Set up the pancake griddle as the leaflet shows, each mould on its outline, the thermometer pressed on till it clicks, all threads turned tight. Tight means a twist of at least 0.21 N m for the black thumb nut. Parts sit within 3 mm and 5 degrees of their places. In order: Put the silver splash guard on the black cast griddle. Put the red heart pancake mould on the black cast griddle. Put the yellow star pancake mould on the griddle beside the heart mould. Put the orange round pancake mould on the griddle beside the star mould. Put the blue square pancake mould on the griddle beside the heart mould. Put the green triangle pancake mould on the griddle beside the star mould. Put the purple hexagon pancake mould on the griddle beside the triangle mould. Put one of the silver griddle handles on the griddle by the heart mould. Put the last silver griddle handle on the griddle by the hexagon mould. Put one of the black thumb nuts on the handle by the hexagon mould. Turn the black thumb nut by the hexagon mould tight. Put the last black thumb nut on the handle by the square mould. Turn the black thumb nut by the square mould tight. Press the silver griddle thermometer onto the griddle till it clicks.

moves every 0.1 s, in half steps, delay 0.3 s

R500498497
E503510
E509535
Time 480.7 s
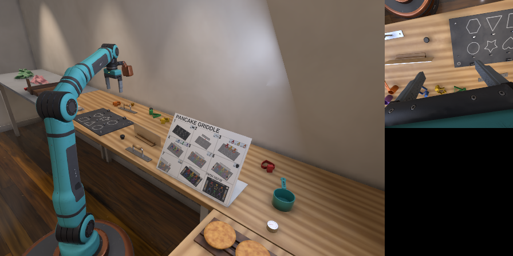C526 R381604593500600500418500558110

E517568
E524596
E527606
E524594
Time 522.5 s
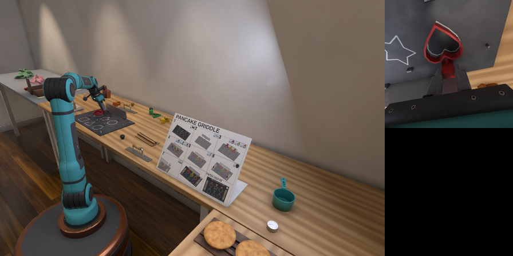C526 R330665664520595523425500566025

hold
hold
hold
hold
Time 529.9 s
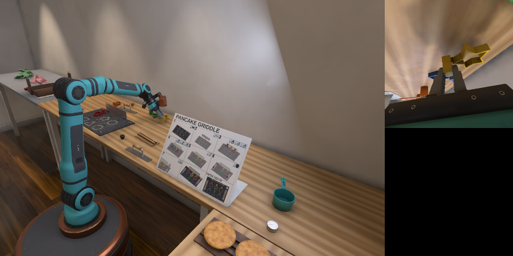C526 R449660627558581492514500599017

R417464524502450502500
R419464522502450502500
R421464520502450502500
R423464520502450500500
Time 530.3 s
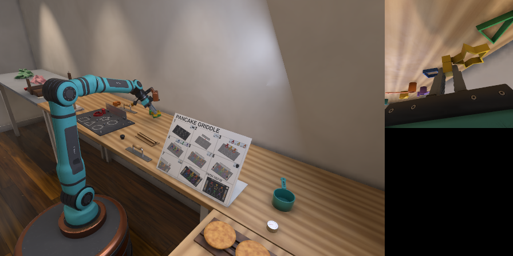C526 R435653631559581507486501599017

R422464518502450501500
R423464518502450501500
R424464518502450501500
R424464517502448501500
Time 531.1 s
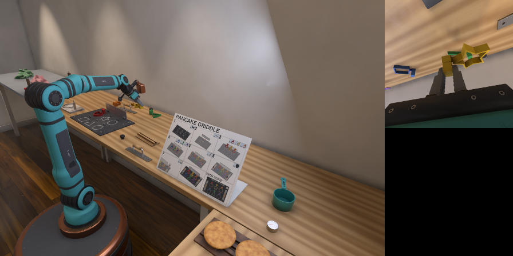C526 R408642638544581539433501575017

R427470514500450503500
R428474514501450502500
R429478513501450502500
R428484512501448502500
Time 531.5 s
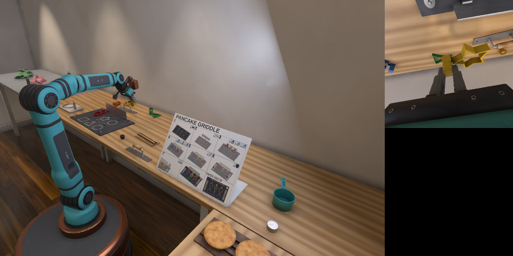C526 R396636641531581550415501552017

R430488512501448502500
R432496510501450502500
R435500510500450502500
R435508509500450502500
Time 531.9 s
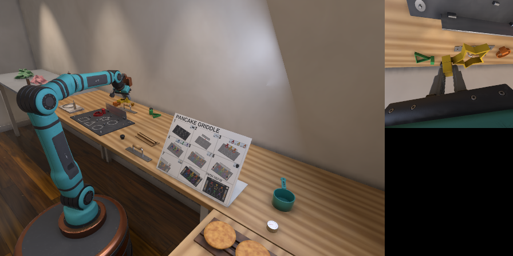C526 R384633643515581556403501525017

R436512509500450502500
R438520508500450502500
R441528506500450502500
R443536506500450502500
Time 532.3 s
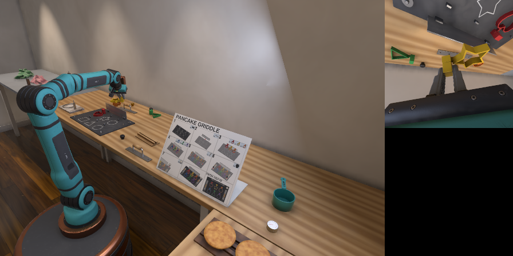C526 R372634645498581558400501496017

R445540506502450502500
R446544505501448502500
R448548506499448502500
R449550505499450502500
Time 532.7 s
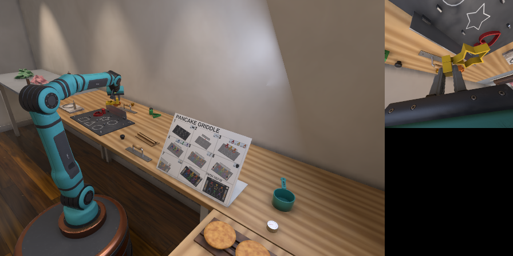C526 R362639646482581555405500468017

R450552504500450500500
R453554502500454500500
R459556501500458500500
R472556501499472501500
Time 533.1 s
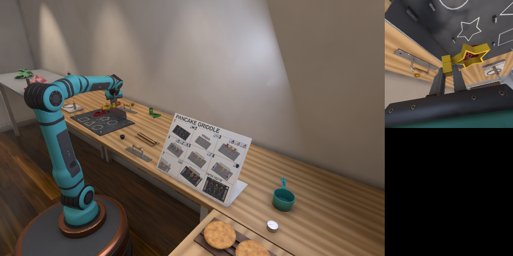C526 R354647648466581547419500441017

R484552498
R494534497
R499516496501498502500
R500502497
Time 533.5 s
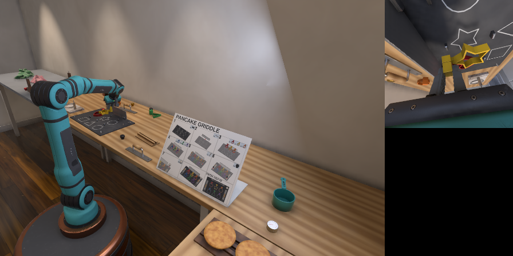C526 R347657648456581539434500425017

hold
hold
R502500499
R502504499500500497500
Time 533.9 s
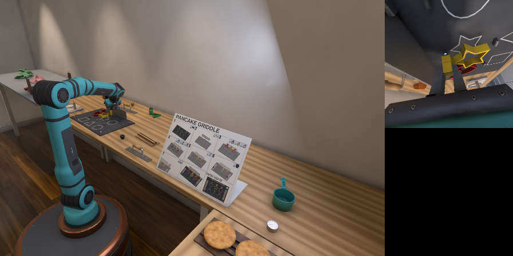C526 R347660648455581538435500424017

R500508497
R500512497
R500518497
R500520497
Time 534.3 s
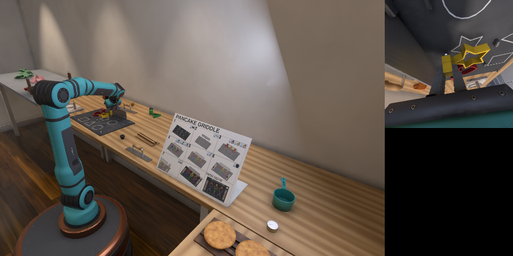C526 R347661648456581538435500424017

R500518497
R500512497
hold
hold
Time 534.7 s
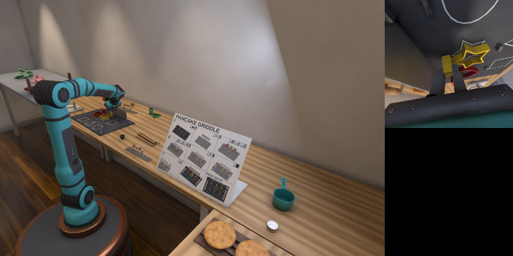C526 R347665648456581538435500424017

hold
R499500498500500500523
hold
hold
hold
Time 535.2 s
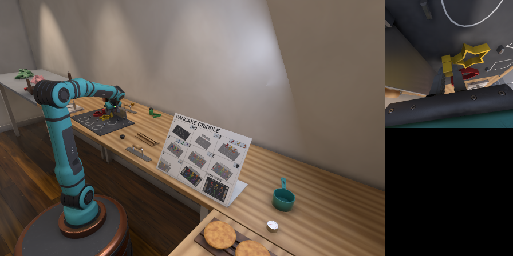C526 R347666648456581538435500424017

R505482493
R512458487
R515438487501508502500
R509430495501522502500
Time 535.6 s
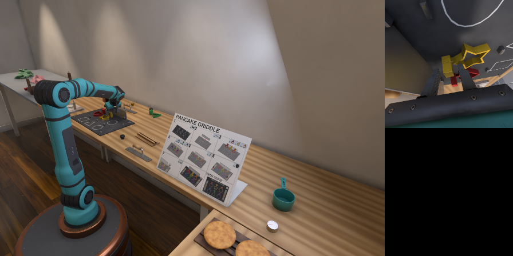C526 R347666648456581538435500424040

R498440504503534503500
R488456514504542502500
R482472519506546503500
R478482523506548502500
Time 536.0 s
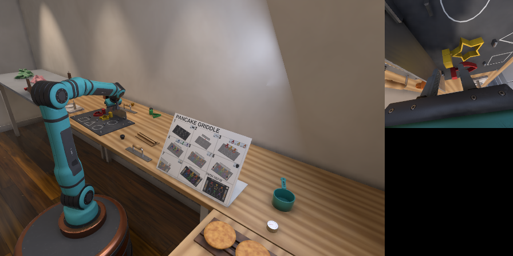C526 R349657647458581541430500429040

R478484523505550504500
R480486525505550503500
R483484527506550501500
R487482529506548501500
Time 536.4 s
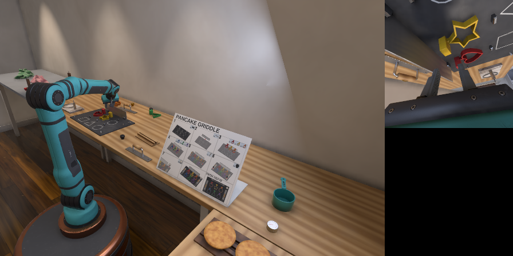C526 R346652651469579553413500450040

R491482533506548500500
R495482534506548500500
R496482538506548499500
R501480540506550501500
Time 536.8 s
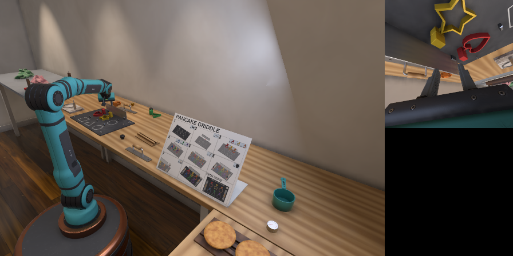C526 R343650656486577562403500477040

R503480544506550500500
R507480548506550500500
R508480549508548497500
R508484551508548499500
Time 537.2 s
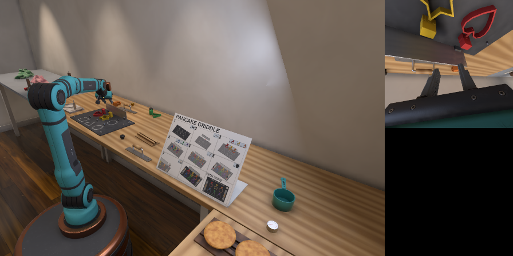C526 R343647662504576565400500505040

R504486552508548498500
R500492554506550498500
R494494556505550496500
R490498558505550496500
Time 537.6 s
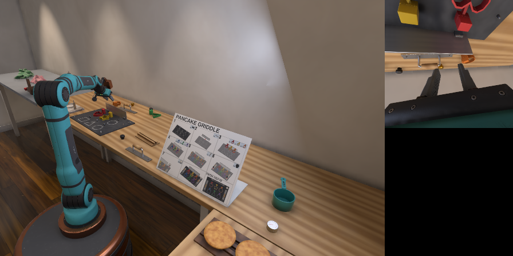C526 R344645671523573564406500533040

R487502558505550497500
R483504557505550497500
R480506559505548496500
R476508560503548494500
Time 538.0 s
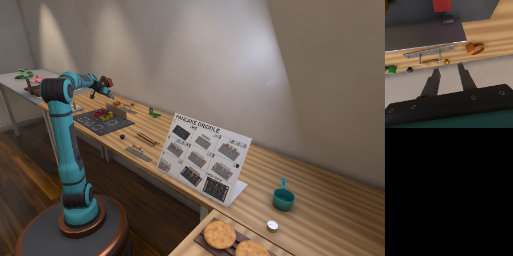C526 R343644681542571557419501559040

R473512560503548494500
R471514559501550496500
R471514558502550497500
R472514558503550495500
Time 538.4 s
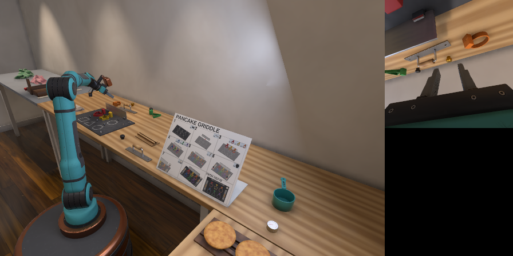C526 R339646692557569544439500579040

R474514556503546495500
R476516553502542494500
R486520542501534496500
R501528527501522498500
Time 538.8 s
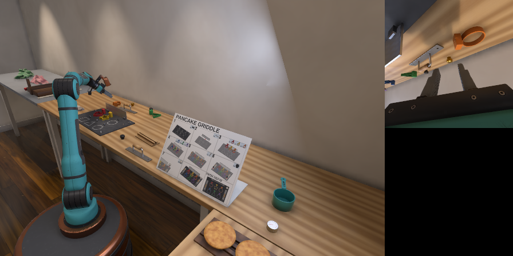C526 R335649702569567526465500594040

R509526514500512498500
R509516504
hold
hold
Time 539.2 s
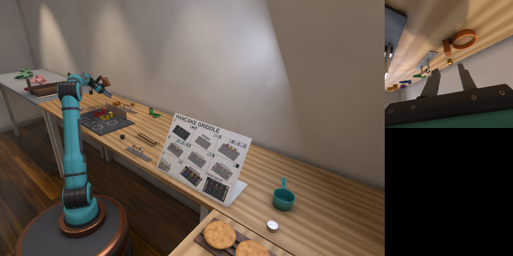C526 R332653709574566513483500598040

hold
hold
hold
R503496496
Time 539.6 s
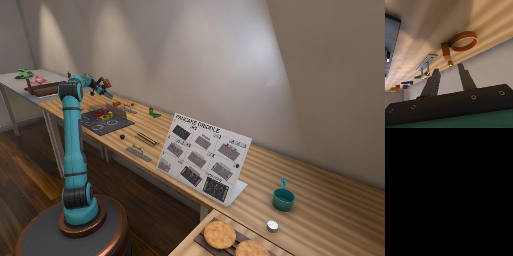C526 R333655710575565512484500599040

hold
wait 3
R508512499
R518528501500502502500
R528544503
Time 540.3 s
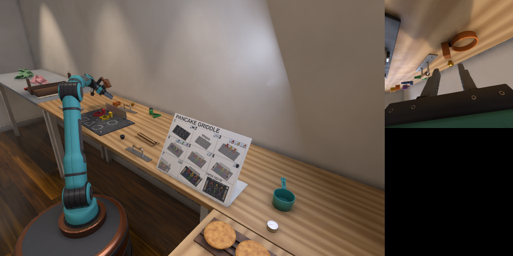C526 R333655710575565512484500599040

R530548503
R528544500
R522532499
R516522499
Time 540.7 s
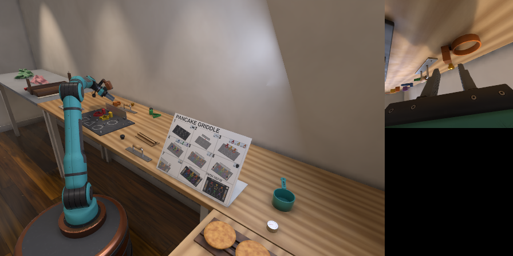C526 R337661711574566512485500599040

R510514500
hold
hold
hold
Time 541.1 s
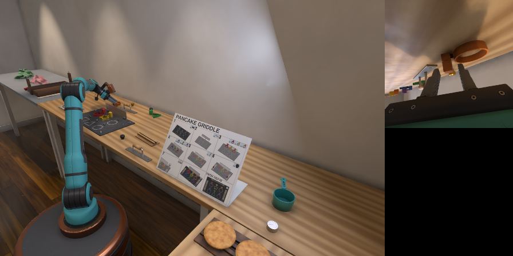C526 R340667711574566512485500599040

R501496496500500500460
hold
hold
hold
R500492498
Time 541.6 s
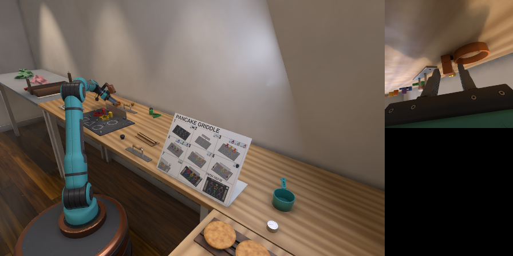C526 R341667711574566511485500599019

R503470496500498500500
R509444493500494500500
R533426485500480500500
R553424474500466500500
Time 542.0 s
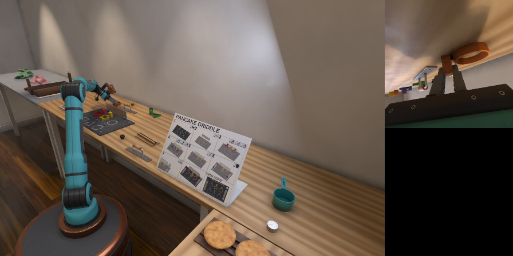C526 R341666711574566511484500599017

R558432466500456500500
R549440463502452500500
R532448460502450501500
R525450460502450501500
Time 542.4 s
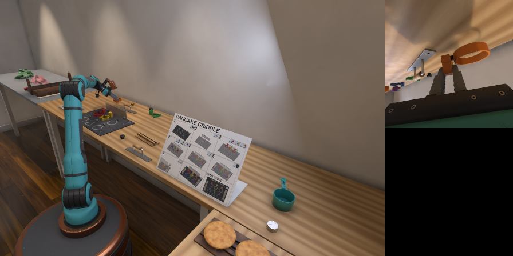C526 R348654708572566523469501595017

R519450458502450501500
R514450457500450500500
R511450456500450500500
R510450456500450500500
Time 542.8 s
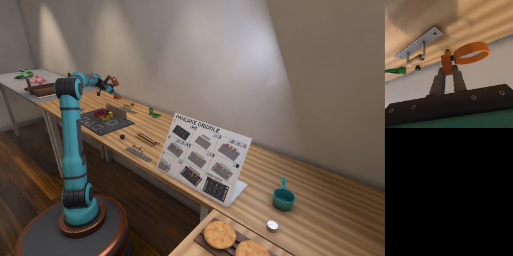C526 R352646702562566543443500582017

R509452456501450501500
R508452455501450501500
R505452455501452502500
R505452453501452502500
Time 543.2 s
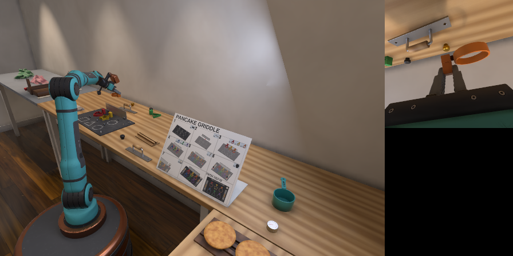C526 R354639695547566558422501562017

R503456452501452502500
R504458449501450502500
R503462449500450500500
R506466446500450500500
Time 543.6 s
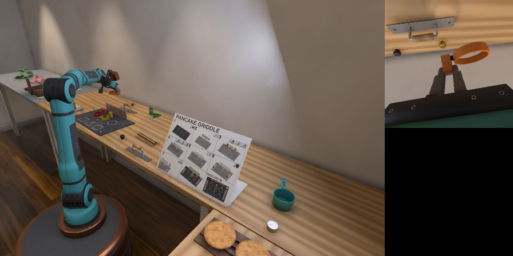C526 R355631687528566569407500537017

R505472445500450500500
R507478442500450500500
R508484439500450500500
R509490436500450500500
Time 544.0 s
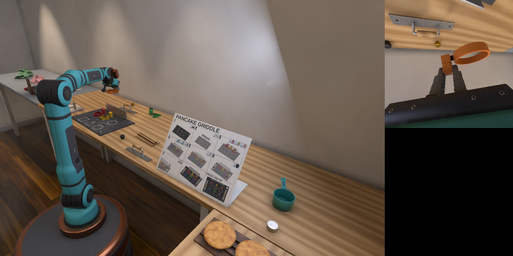C526 R356626679507566574400500509017

R510500430500450502500
R509510427500450502500
R514526421500448502500
R515540415500448500500
